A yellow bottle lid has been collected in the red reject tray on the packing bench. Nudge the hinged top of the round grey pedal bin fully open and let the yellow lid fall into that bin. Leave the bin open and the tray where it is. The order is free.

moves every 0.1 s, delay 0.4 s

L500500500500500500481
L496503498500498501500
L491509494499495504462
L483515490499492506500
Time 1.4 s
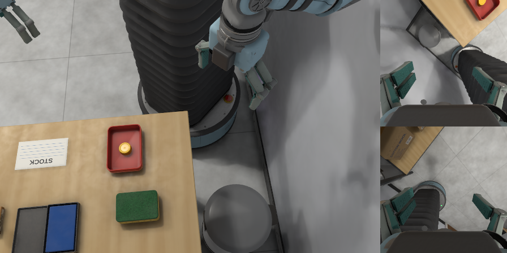C565 R380660402500600500423500564120e419613447 L518627333500600500423500564120e565593362

L476519487499488507470
L468521484499485507500
L462522483499483506469
L456521484500482504500
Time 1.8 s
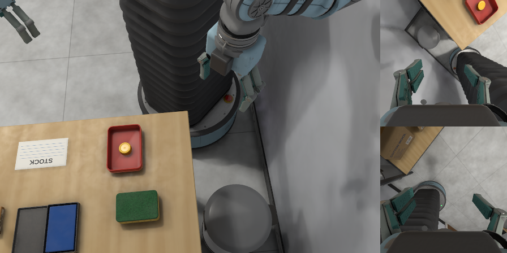C565 R381660402500600500423500564120e419613447 L514631331495600500420496559081e562596363

L452519485500481503500
L450514488500482501500
L448510490501482499500
L447506494501482496500
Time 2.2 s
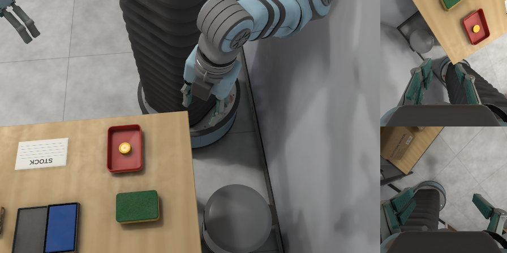C565 R381660402500600500423500564120e419613447 L499640324487599499409489539042e544607365

L447503497501482495500
L449500500501483494500
L454497502500485494500
L461496503499488495500
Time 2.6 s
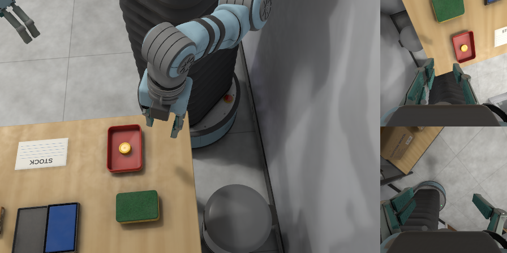C565 R380660402500600500423500564120e419613447 L479645320489599500402489515043e518609365

L472496503499491496500
L483497503499495498500
hold
hold
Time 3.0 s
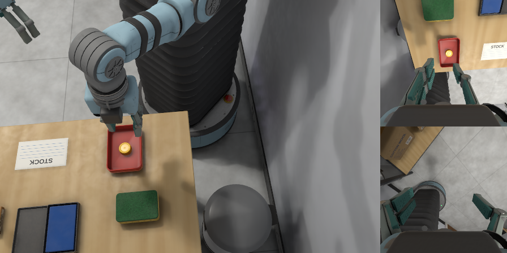C565 R380660402500600500423500564120e419613447 L460645320498600501400498493043e497601366

hold
hold
R500505500e500505500 L500505500e500505500
R500512500e500513500 L500512500e500513500
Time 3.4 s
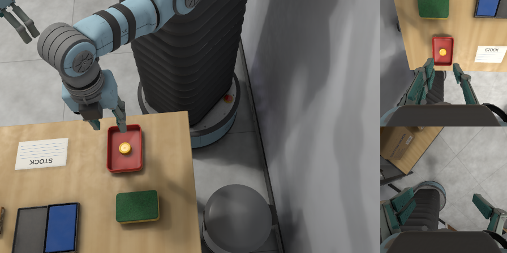C565 R380660402500600500423500564120e419613447 L455644321500600500401500489043e492598367

R500521501e500521500 L500521500e500521500
R500526500e500524501 L500526500e500524501
R500527500e500523501 L500527500e500524501
R500524500e500523500 L500524500e500523501
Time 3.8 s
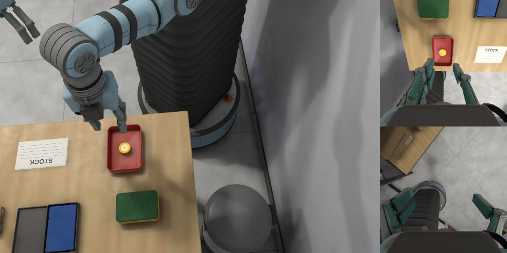C565 R380663402500600500423500564120e419614447 L455647321500600500401500489043e493600367

R500521500e500523500 L500521500e500522500
R500521500e500523500 L500520500e500522500
R500522500e500523500 L500522500e500523500
R500522500e500523500 L500522500e500523500
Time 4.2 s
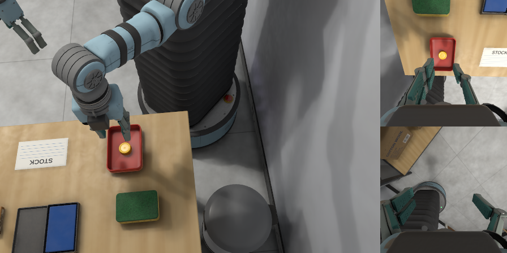C565 R380674402500600500423500564120e419624447 L455658321500600500401500489043e493610367

R500518500e500522500 L500518500e499522500
R500511500e500518499 L500511500e499517499
hold
hold
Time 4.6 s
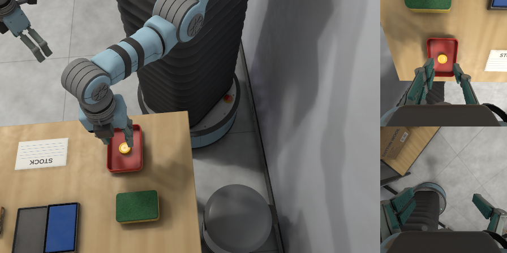C565 R380683402500600500423500564120e419633447 L455667321500600500401500489043e493620367

hold
hold
hold
L502507500500501500500
